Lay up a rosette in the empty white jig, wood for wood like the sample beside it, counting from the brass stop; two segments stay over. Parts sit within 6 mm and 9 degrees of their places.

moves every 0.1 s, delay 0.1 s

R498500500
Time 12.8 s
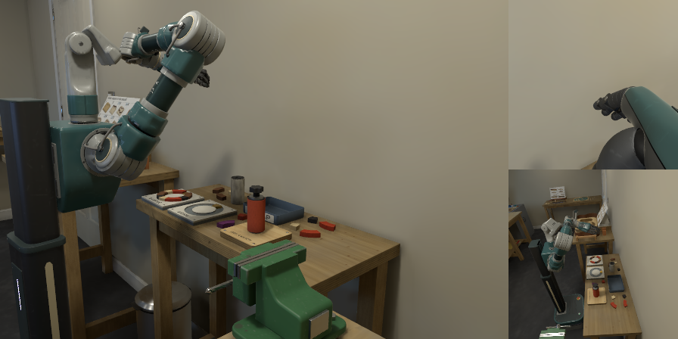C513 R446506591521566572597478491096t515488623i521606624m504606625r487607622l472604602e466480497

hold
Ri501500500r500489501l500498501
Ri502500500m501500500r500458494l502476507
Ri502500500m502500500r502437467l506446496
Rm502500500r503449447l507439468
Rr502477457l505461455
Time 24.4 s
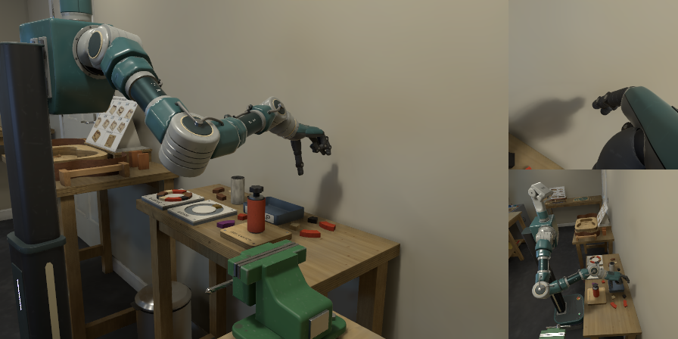C513 R544559534538591515570461560096t515488623i523606624m506606625r490540566l479539559e467534441

R500500498
hold
hold
hold
hold
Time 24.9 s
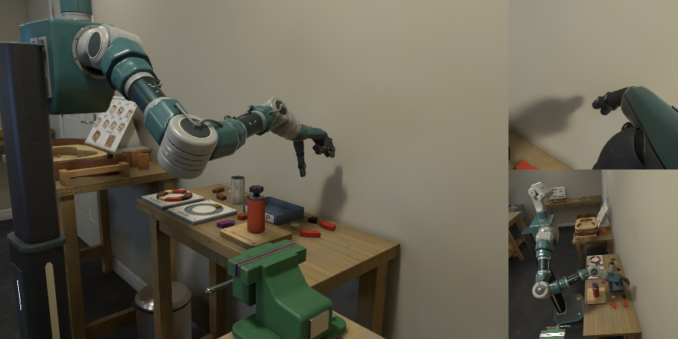C513 R545559532538591513571461559096t515488623i523606624m506606625r490540566l479539559e466535441

R497498500
hold
R497499500
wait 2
Ri500498501
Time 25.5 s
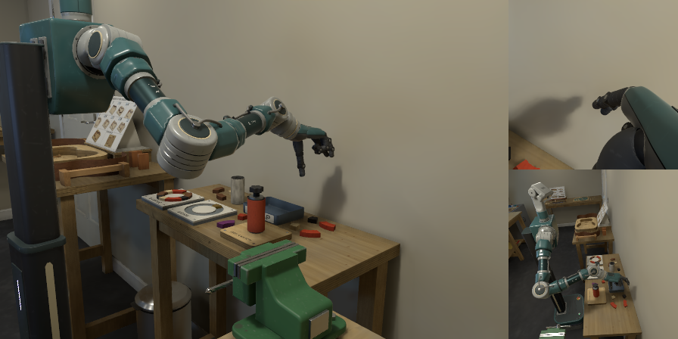C513 R545559532538591513571461559096t515488623i523606624m506606625r490540566l479539559e466535441

R498502501t500506501i500491501m500494500
R499506501t500511501i500486501m500488500
R500512501t500511501i501488500m500488500
R501519500t500512500i501490500m500488500
R504525501t500512500i500489500m500488500
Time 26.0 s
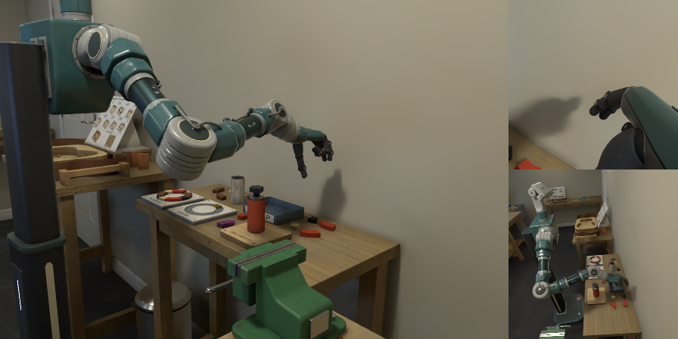C513 R545561533538591514571461559081t515498624i523592626m506596625r490540566l479539559e465536442

R508528503t500512500i500488500m500488500
R512529505t500513500i500489500m500488500
R514528505500500501500t500510500i500495500m500494500
R515526505498500506500t500503500i500496500m500495500
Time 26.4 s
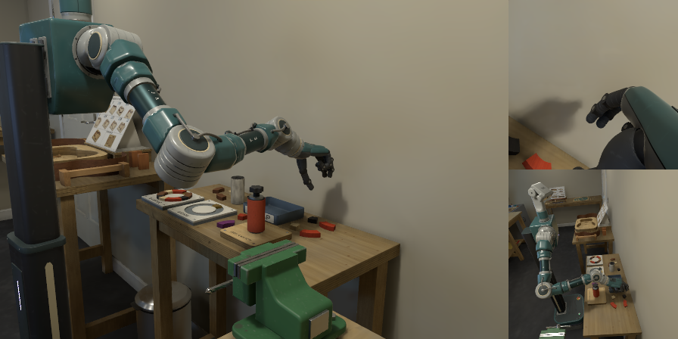C513 R549573534538591513571462559053t515512624i524578626m506581625r490540566l479539559e464541446

R514524504496500513500t500502500m500496500
R513523503494500517500t500502500i500497500m500498500
R510525502494500518500t501511499i499494499m500495499r500500498l500500498
R506526502495500516500t500501500i500499500m500499500r500500499l501500500
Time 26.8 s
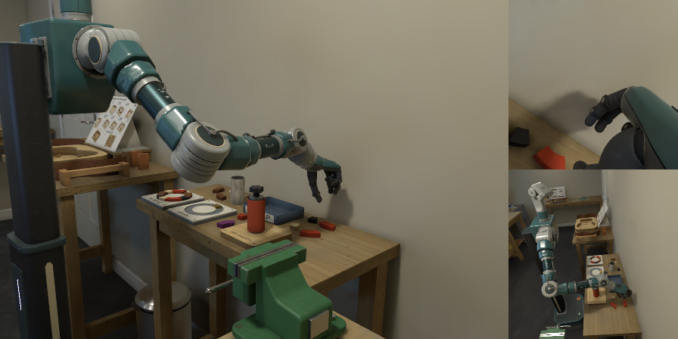C513 R555584536523597509576476560043t515517624i524574626m506575625r490540566l479539559e473539452

R503527502496500513500t500499500i500502500r500500501l500500501
R501526501498500508500r500500501
R500523500499500504500
R499516500
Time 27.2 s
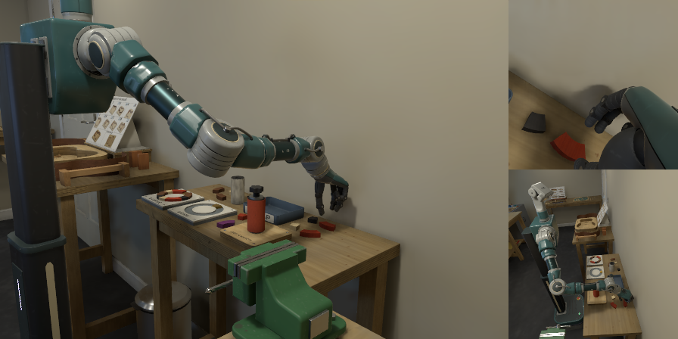C513 R557596536504600503579495561040t515519624i524574625m506574625r490540566l478539560e478539461

R498509500
hold
R498500500
hold
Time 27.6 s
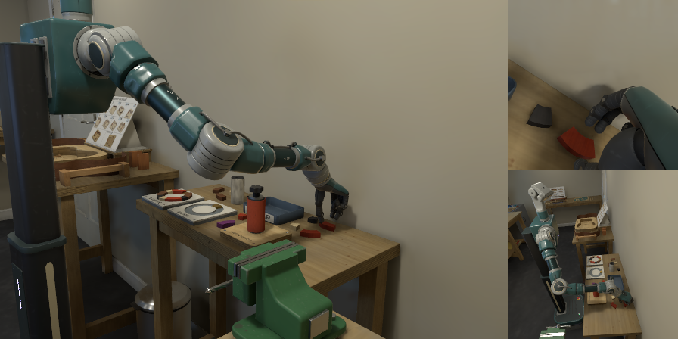C513 R557601536503600503579496561040t515519624i524575625m506574625r490540566l478539560e477540462

hold
R499499502500501500500t500505500i500495500m500495500
R499501504i500498500m500498500r500500499l501500499
R499507504t500502500i500498500m500498500r500501500l501500500
R498512501t500501500i500499500m500499500r500501500
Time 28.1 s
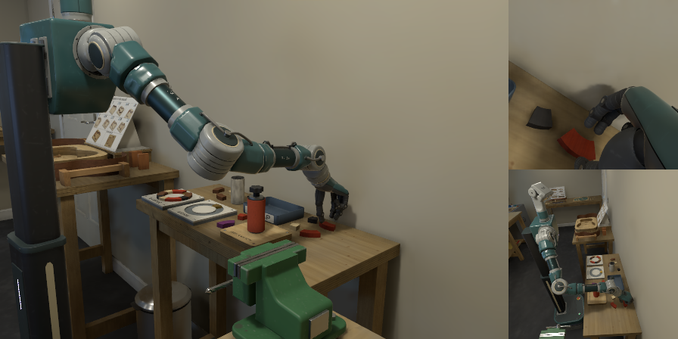C513 R557601537503600503580496560034t515522624i524572625m506571625r490540566l478539560e477541463

R498511499t500505499i500496499m500496499r500500499l500500499
R498506499t500501500i500499500m500499500r500499500l500499500
R498502500t500505499i500497499m500498499r500500499l500500499
Rt500499500i500500501m500501500r500500501l500500501
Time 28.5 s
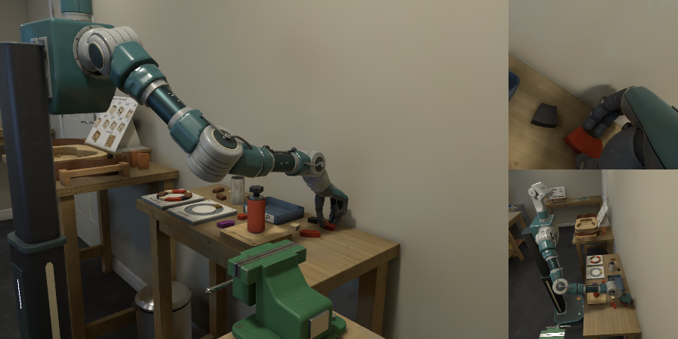C513 R557605537503600503580496560029t515526624i524569625m506569625r490540565l479539559e477542465

hold
Rt500500501i500499501m500499501
Rt500503501i500494500m500496501
R499499500i500493499
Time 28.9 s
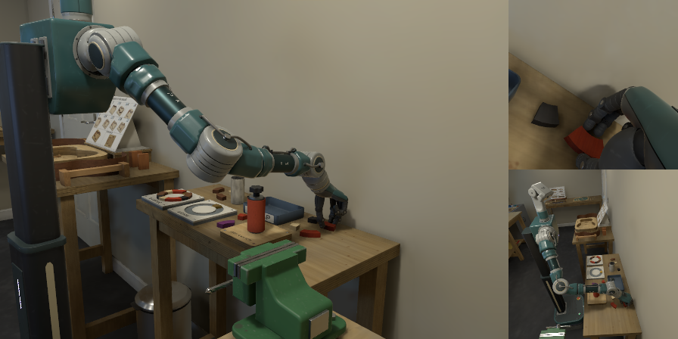C513 R557606537503600503580496560028t515526624i524568626m506569625r490540566l479539560e477543465

Rt500505500i500493500m500495500
Rt500501500i500499500m500494500
Rt500503499i500499499m500499499
Rt500508498i499497498m500498498r500500499l500500499
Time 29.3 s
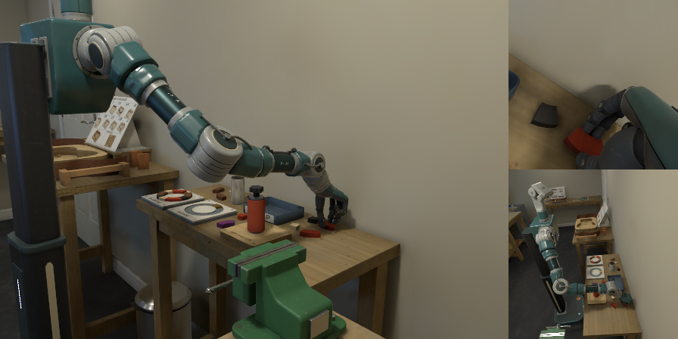C513 R557605537503600503580496560023t515526625i524564626m506564626r490540566l479539560e477543465

Rt501513497i499494499m500497498r500500497l501500497
Rt501513497i499493499m500494498
Ri499493498r500500497l501501497
Rr500500497l501500497
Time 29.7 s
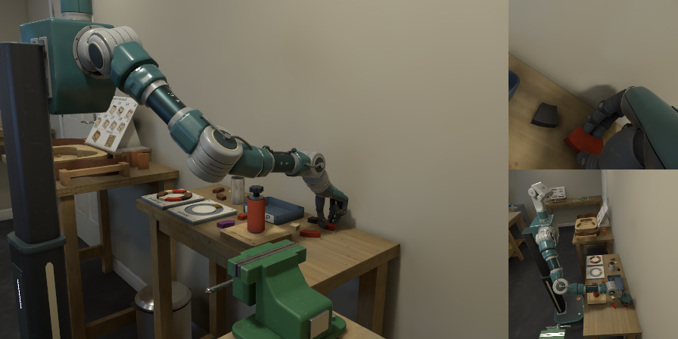C513 R557606537503600503580496560021t515528625i524563626m506565625r490540564l479539557e477543465

Rr500500497
Rr500500497l500500498
R498498500
R498492500r500501497l500500498
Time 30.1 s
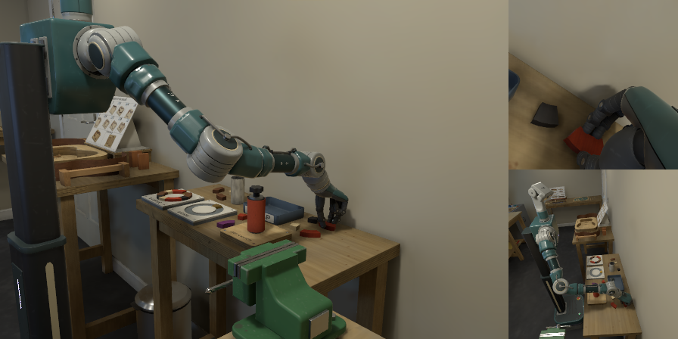C513 R557606537503600503580496560021t515528625i523563625m506565625r490540560l479540554e477543465

R497484500500500498500
R488474504502499493500r500501498l500501498
R475468509504496486500
R457471516506487480500r499501499
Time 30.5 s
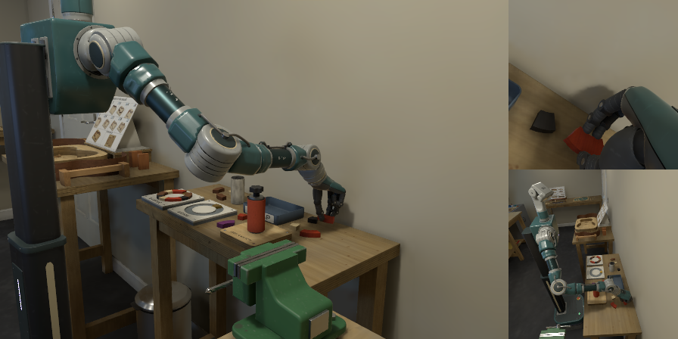C513 R555598539510599505578490561021t515528625i523563625m506565625r490541558l479540552e476541462

R442478523506477477500
R435486527503468482500r499501499l500501499
R437491528498462488500
R445495525493459493500e533451489
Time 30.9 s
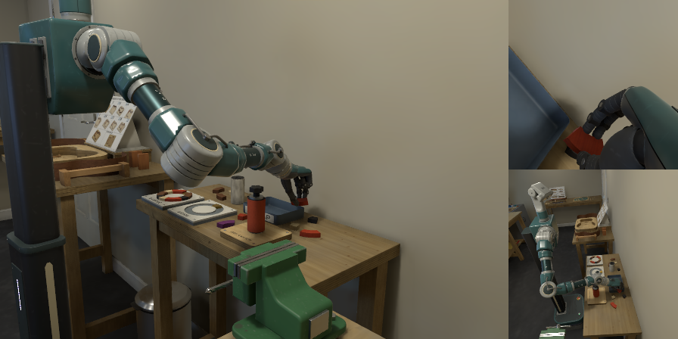C513 R533589548533593518547468582021t515528625i523563625m506565625r490542557l478541551e467541449

R452498521491460495500r500501499e537451500
R458498517491462496500e535455509
R463498514492464497500e529465514
R468498512492465496500
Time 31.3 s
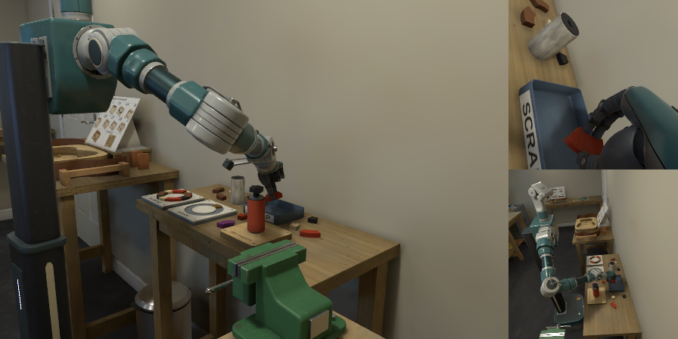C513 R514589558529593523494478597021t515528625i523563625m506565625r490543556l478542551e480524448

R466498514492462496500
R461498518491455494500
R458498520490449493500
R459499519489446492500
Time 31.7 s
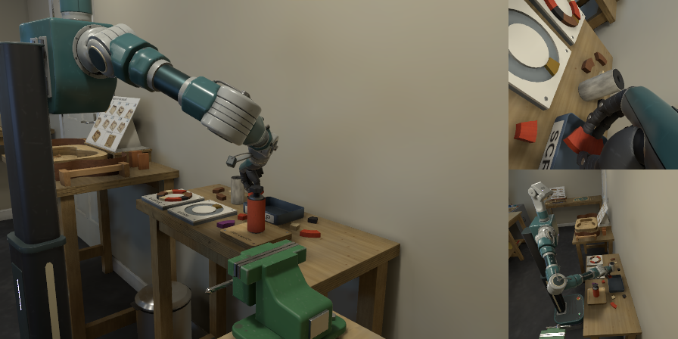C513 R500589564524594525442493581021t515528625i523563625m506565625r490543556l478542551e486521456

R461499518489445492500
R464500517488444492500
R466500517487444493500
R468500517486445494500e506505572
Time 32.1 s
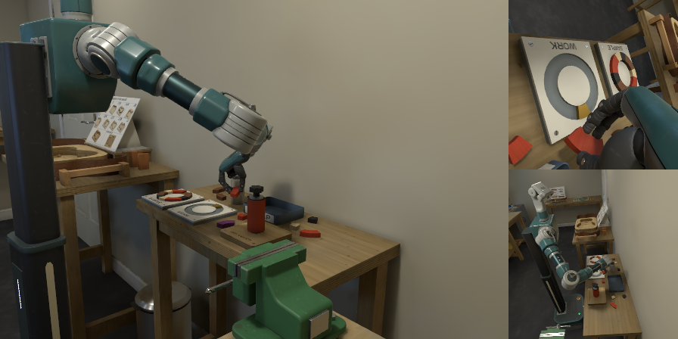C513 R484589571516596525402512517021t515528625i523563625m506565625r490543556l478542551e490529475

R470501516486445495500e504497574
R472502515486445497500e498494575
R474503514486445498500e490494573
R475503514486447500500e488485571
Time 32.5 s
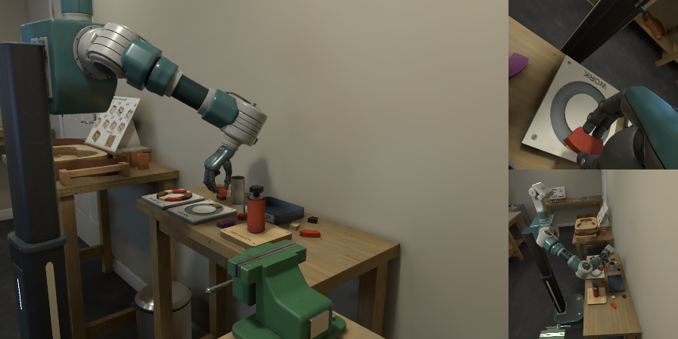C513 R472591577507599515420514442021t515528625i523563625m506565625r490543556l478542551e492529504

R478504512487452501500e489473567
R484505510489459501500e489469558
R488507508491467502500e486475547
R491508505494476502500e486487534
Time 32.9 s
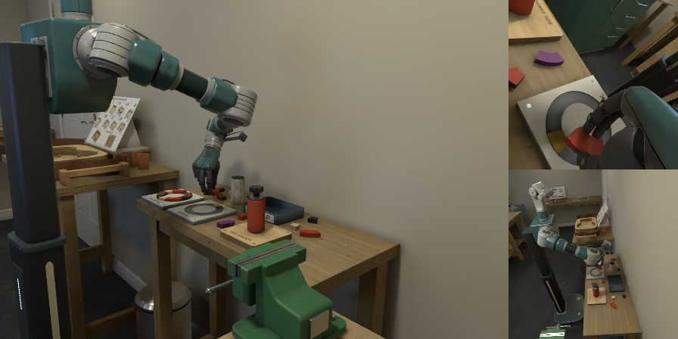C513 R463594581501600501472501404021t515528625i523563625m506565625r490543556l478542551e487521530

R494507503496485501500e489495520
R497506501498493500500
R498503500
hold
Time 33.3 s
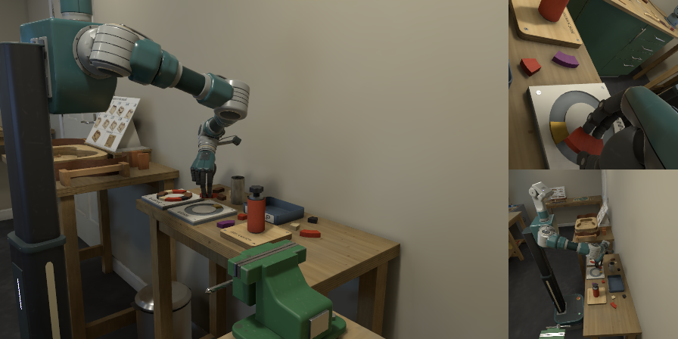C513 R462597582500600495491495401021t515528625i523563625m506565625r490543556l478542551e483517540

R498500500t502513496
hold
hold
R496505501502502499500
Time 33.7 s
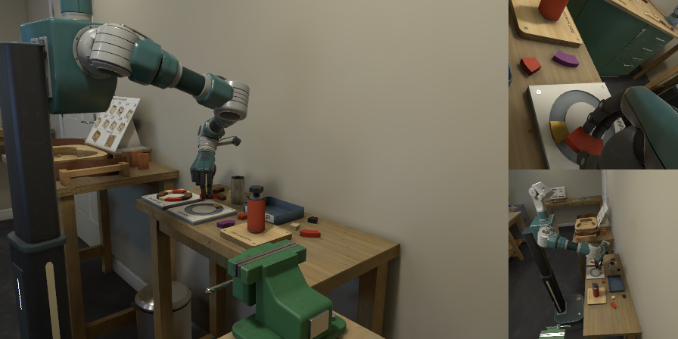C513 R462597582500600496490496401020t516528624i524563625m506565625r490543556l478542551e483518540

R495511501504504499500
R495513500
R498511500
R498510500
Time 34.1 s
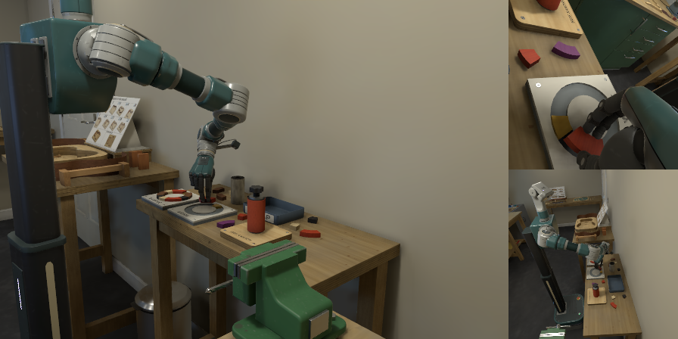C513 R460602582500600499487499401020t516528624i524563625m506565625r490543556l478542551e482520539

R499508500501501499500
R500504500501503499500
R501501500500505500500
R501500500500504500500
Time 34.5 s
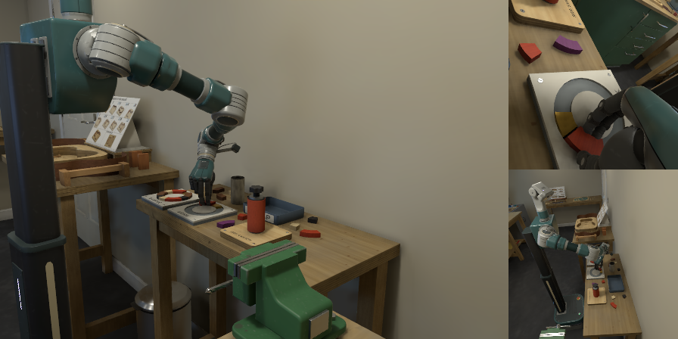C513 R461604582501600500484500401020t516529624i524563625m506565625r490543556l478542551e482521539

R500500500500502500500
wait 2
Rt501506499i500497499m500497499
Rt500499500i500499500m500499500
Ri500501500m500501500
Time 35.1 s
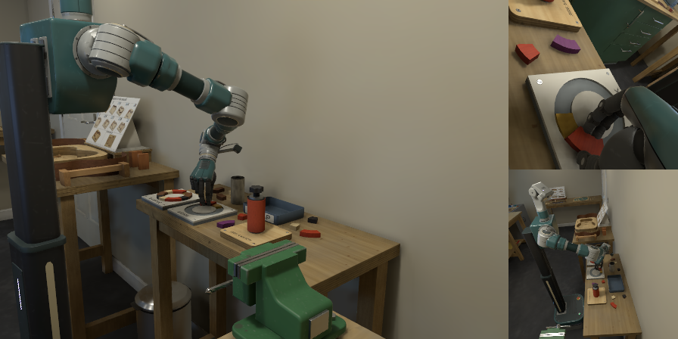C513 R461604582501600499481499402021t516528624i524564625m507565625r490543556l478542551e482522539

Rt500499500i500502500m500502500
Rt500498500i500502500m500502500
Rt500497500i500503500m500503500
hold
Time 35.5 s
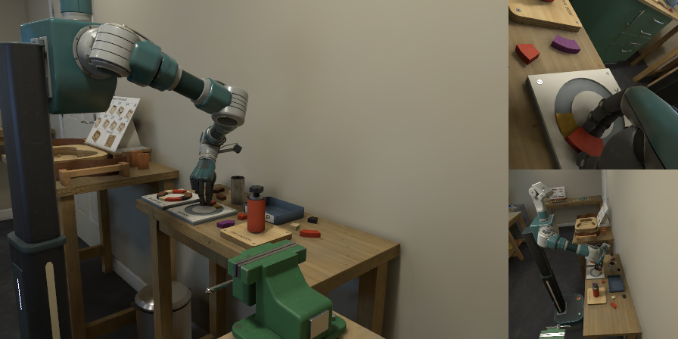C513 R461604582501600499481500402025t515527624i524566626m507567626r490543556l478542551e482522539

Rt500497500
hold
hold
R498496500t500493500i500506500m500505500r500498502l500499501
R498490500t500492500r500498506l501498505
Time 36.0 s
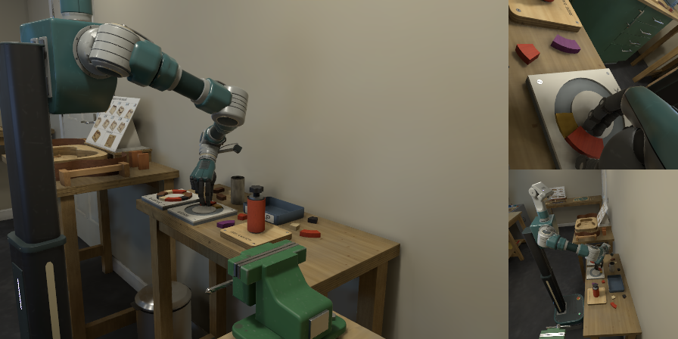C513 R461604582501600499481500402031t515523624i524568626m507570626r490543556l478542551e482522539

R499480499501506499500t500495500i500505500r500500505l500499504
R500470498503515499500t500499500r500500503l501498504
R502467496506529499500t500502500r500500502l501499504e523485473
R504472494509542500500r500500502l501499504e527488459
